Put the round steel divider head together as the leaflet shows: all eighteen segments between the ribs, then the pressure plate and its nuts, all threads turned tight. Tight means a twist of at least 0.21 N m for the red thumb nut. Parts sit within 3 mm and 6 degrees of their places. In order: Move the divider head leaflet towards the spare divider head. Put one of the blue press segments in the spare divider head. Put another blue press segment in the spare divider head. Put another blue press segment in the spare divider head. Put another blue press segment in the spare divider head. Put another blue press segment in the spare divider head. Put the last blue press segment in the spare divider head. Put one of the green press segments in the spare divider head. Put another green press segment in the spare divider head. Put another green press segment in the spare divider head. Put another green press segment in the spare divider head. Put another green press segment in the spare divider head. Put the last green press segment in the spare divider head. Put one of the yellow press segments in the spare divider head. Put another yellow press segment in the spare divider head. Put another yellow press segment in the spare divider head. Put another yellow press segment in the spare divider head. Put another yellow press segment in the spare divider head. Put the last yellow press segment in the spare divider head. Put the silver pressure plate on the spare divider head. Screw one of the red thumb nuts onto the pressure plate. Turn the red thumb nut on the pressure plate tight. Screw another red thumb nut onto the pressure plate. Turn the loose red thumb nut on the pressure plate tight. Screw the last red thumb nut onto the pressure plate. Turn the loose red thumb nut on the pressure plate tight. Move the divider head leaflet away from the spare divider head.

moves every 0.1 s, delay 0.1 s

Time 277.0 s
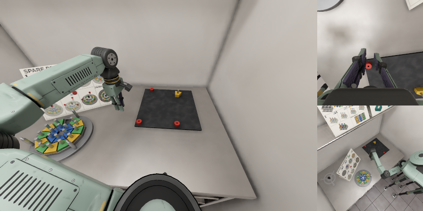C544 R452598351500600499523501597021e420546268

R545500530
R547499531501502500500
R546500531
R546500531500501500500
R547500531500501500500
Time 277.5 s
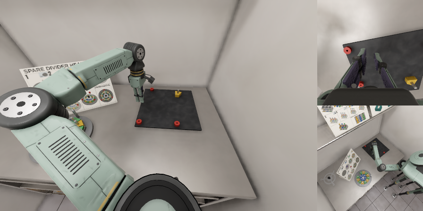C544 R479598370500600500525501597021e434547296

R547500531501502500500
R545500531
R545501531501501499500
R547501532501501499500
R547502532501501500500
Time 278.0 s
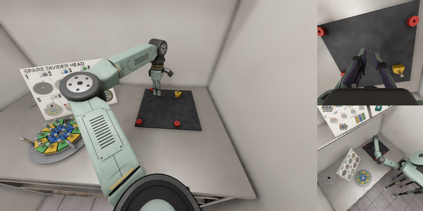C544 R503598386500600499528501596021e454549315

R547502532501501500500
R546504531501501500500
R545506530501501500500
R540510527501501500500
R532512522
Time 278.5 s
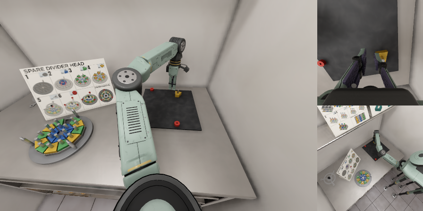C544 R528600402500600499529501596021e483554329

R520512515
R510511509
R503507504
hold
hold
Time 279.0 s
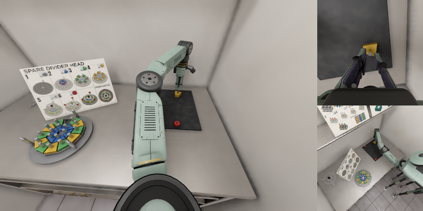C544 R536605408500600499529501596021e491557331

hold
R499508500
R499516500
R499519500
R500517501
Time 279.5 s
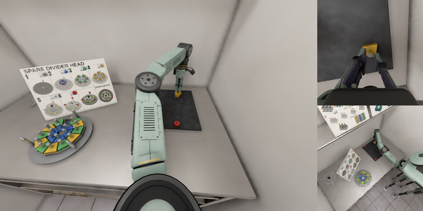C544 R536608408500600500530500596021e490558331

R500512500
R500508500
R500504500
hold
hold
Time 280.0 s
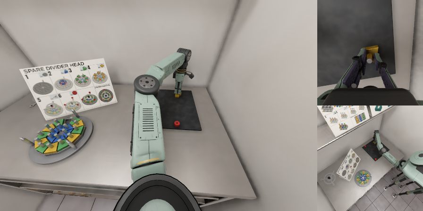C544 R536614408500600500530500596021e488561332

R500500500500500500486
hold
hold
hold
hold
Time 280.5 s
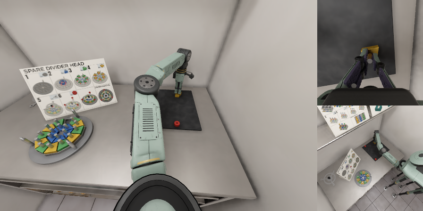C544 R536614408500600500530500596011e488561332

hold
hold
hold
R499490500
R497479498
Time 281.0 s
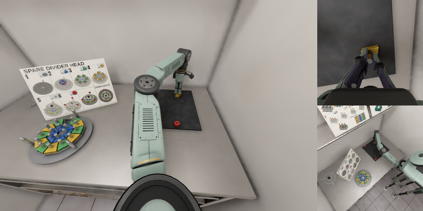C544 R535613408500600500530500596011e489561331

R488465495
R477460490500499500500
R464462486500498500500
R456471482499497500500
R450479480499496500500
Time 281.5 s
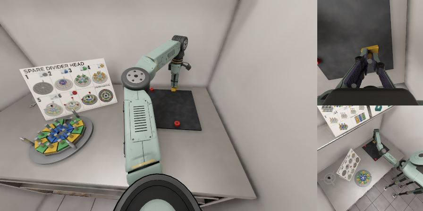C544 R521595402500600501527499596011e476551326

R449486479499496500500
R448491479499495500500
R447495479499495500500
R446498479499495500500
R446500478499494500500e462495470
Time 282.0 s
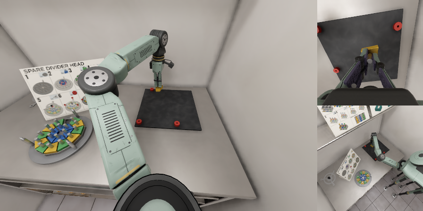C544 R497590392500600501520499598011e456547315

R446500478499494500500e465495469
R446500478499494500500
R446500479500494500500
R446500478500493500500
R446500478499493500500
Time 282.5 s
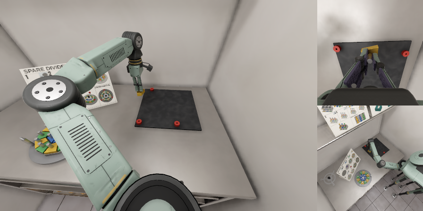C544 R468591380500600501509499600011e438545299

R447500479499493500500
R447500479500494500500
R446500478500494500500
R446500478499493500500
R446500478499493501500
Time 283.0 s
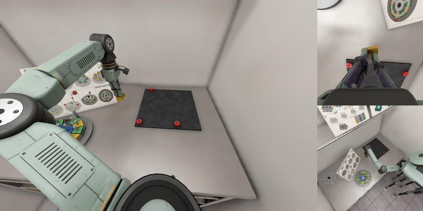C544 R440591369501600500496500600011e426546282

R447500479500494501500
R446500478500494500500
R446500478500494500500
R447500479500494501500
R447500479500495501500
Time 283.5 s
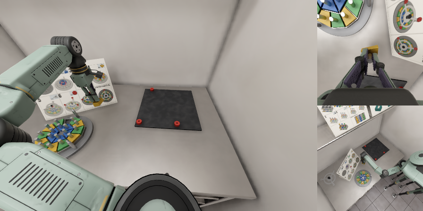C544 R411591357501600500485500599011e420548270

R447500478500495500500
R446501478500495500500
R447502479500496501500
R448506479499497501500
R452511480499497501500
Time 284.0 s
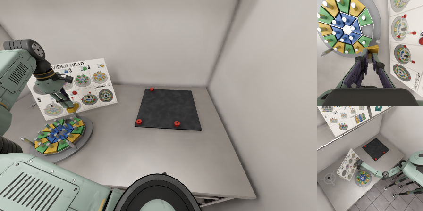C544 R380592344501600500476500597011e417552264

R469523488500498501500
R487534496
R499531500
R501521500
R500508500
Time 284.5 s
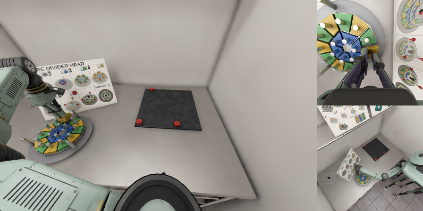C544 R372605340500600500474500597011e415558262

R500503500
hold
hold
hold
R500502501500501500500
R500505501500502500500
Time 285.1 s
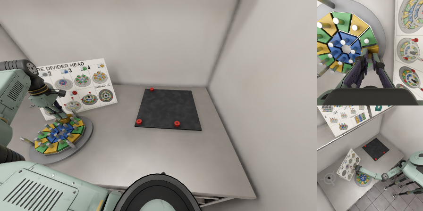C544 R372606341500600500475500597011e415559262

R501506500500502500500
R501506500500502500500
R500505500
R500505500
R500505500
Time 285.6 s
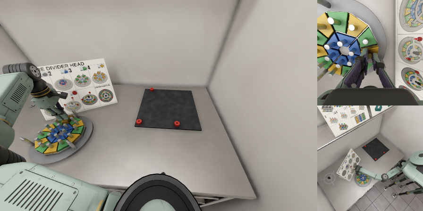C544 R372609341500600500478500597011e414560262

R500505500
R500506500
R500506501
R500504501
R500504501
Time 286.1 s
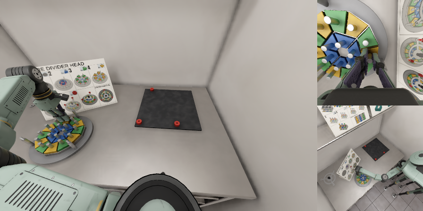C544 R372612341500600500477500597011e414561261

R500504501
R500504501501500500510
R500502501501500500509
hold
hold
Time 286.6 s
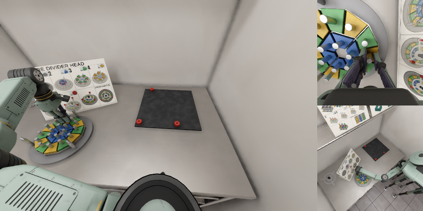C544 R372613341500600500477500597020e413562261

hold
hold
R500491500
R503480499
R510466499
R520458499
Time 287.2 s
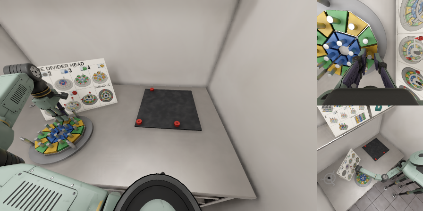C544 R373608341500600500477500597020e414560261

R532459499e507472491
R543465498e506475487
R550474497
R553482497
R556488497
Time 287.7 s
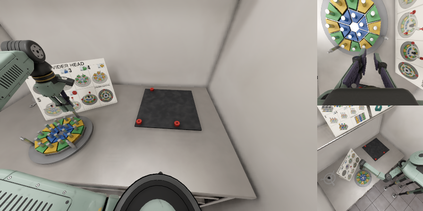C544 R393589340499600501477499597020e417548255

R558493497e500497492
R560497497e497505496
R558499497
R558500497
R557500497
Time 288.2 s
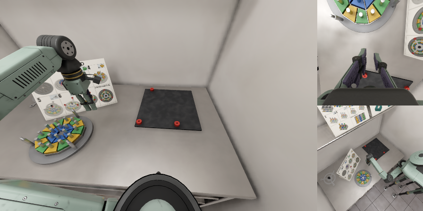C544 R427587338499600501477499597020e418545250

R552501498e502498508
R543501498e498509512
R531500499e497510512
R520500499
R509500500
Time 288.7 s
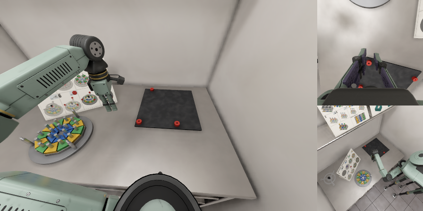C544 R446586337499600500478499597020e417547254

hold
hold
R500501500
hold
B500501500
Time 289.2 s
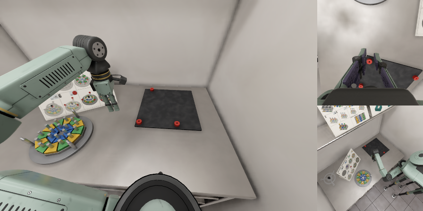C544 R448587337500600500478500597020e417547255

B500504500
B501507501
B501511501
B502513501
B502516501
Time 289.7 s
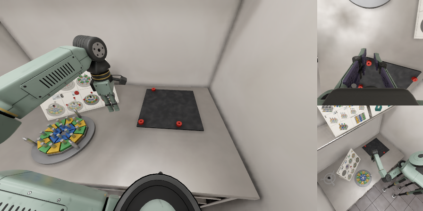C544 R447587337500600500478500597020e418547255

B502518502
B502521503
B502524503
B503527502
B503529502
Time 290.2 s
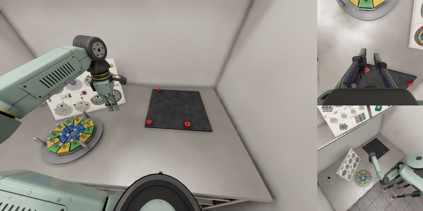C544 R447587337500600500478500597020e419547255

B503530503
B504533504
B504535504
B504537503
B504538503
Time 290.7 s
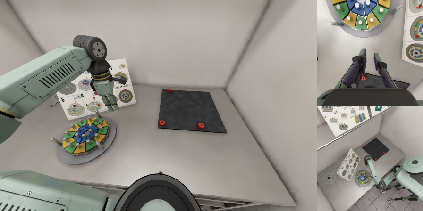C544 R448587337500600500478500597020e419547255

B504540504
B504542504
B505543504
B505545504
B505545505
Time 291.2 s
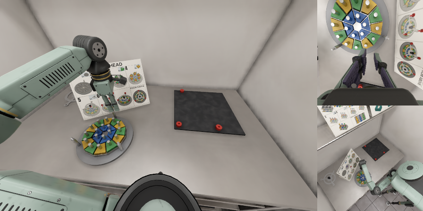C544 R447587337500600500478500597020e417547255

B505545505
B505546504
B505547504
B505547504
B505548505
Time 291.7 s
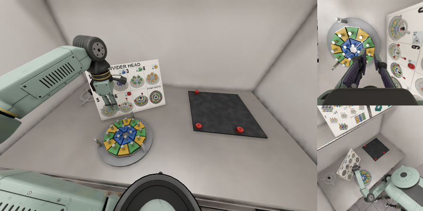C544 R447587337500600500478500597020e417547255

B505547505
B505547505
B505545504
B504545504
B504544504
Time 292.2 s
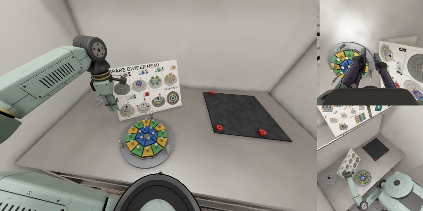C544 R447587337500600500478500597020e420547255

B504543504
B505542504
B505540504
B504539504
B504537504
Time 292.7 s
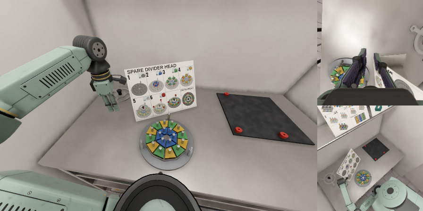C544 R447587337500600500478500597020e420547255

B504534503
B504532503
B503529503
B503528503
B502526502
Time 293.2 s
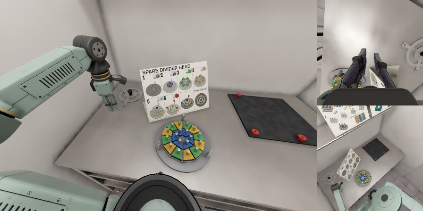C544 R448587337500600500478500597020e417547255

B502523502
B502520502
B502517502
B502515501
B502512501
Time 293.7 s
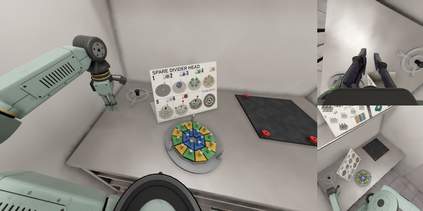C544 R448587337500600500478500597020e418547255

B501509501
B500505501
B500503500
hold
hold
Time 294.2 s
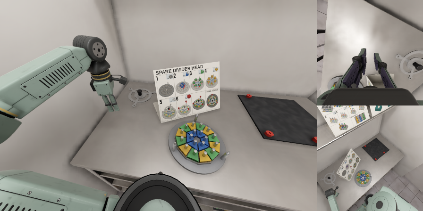C544 R447587337500600500478500597020e417547255

hold
R502500508500501500500
R504500518500504500500
R508500531500508500500
R510500542500511500500
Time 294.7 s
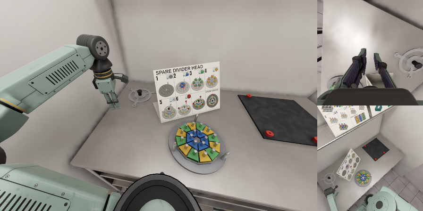C544 R449587343500600500481500598020e418547258

R512500548500514500500
R512501550500517500532
R512501548501518501500
R512500548501519501500
R512500546501519500500
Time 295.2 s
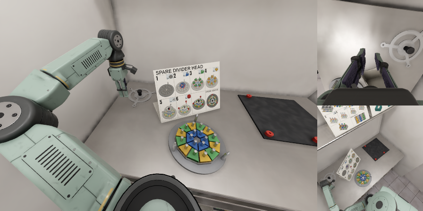C544 R454587367500600499509501600029e425548283

R512502546501519500500
R511504546501519500500
R511506547501519501500
R512510548501518501500
R513515550501517500500
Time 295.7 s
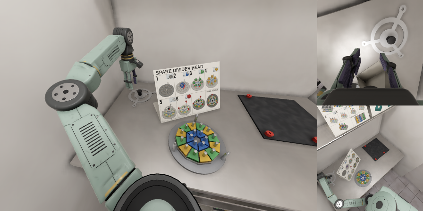C544 R460588392500600499543501590052e440551305

R511524546501514500500
R509531540502511501500
R506534528502507501500
R504533517
R501526508
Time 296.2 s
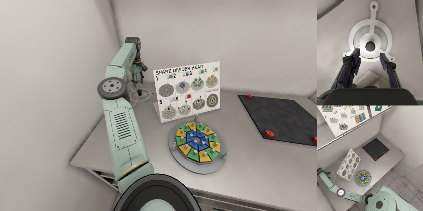C544 R465603411500600499560500580052e462559323

R500517504
R500508501
hold
R500500500500501500500
hold
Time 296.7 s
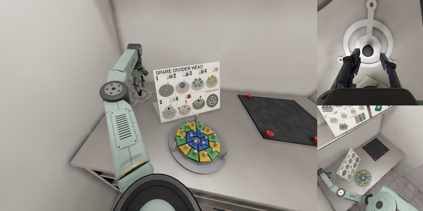C544 R465609413500600500560500580052e461563324

R500500500500500500500
hold
R499501500
R497506499
R494511499
R495514499
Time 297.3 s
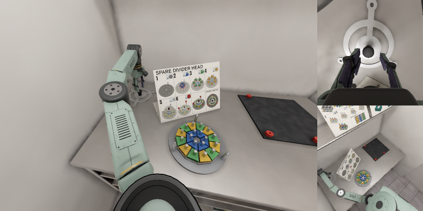C544 R465610413500600500560500580052e461564324

R497514499
R499513500
R500511500
R500510500
R499508500
